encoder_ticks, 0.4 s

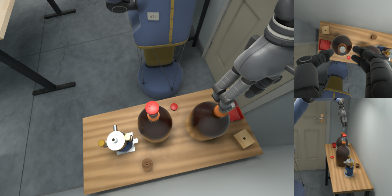R joints 146 3 -119 89 -62 45 -109, 742 146 397, 20 3 -98, 26 -97 2, 54, tips 0 -39 177, 15 38 178, -15 38 178. Torso joints 468. Base. Camera 873 -78 753, -39 -6 -92, 5 99 -9
3712,2077,693,3055,1339,2564,813,54,0,-39,177,15,38,178,-15,38,178,468,0,0,2048

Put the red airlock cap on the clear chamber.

3721,2128,730,3146,1377,2426,890,55,0,-39,176,15,38,178,-15,38,178,468,0,0,2048
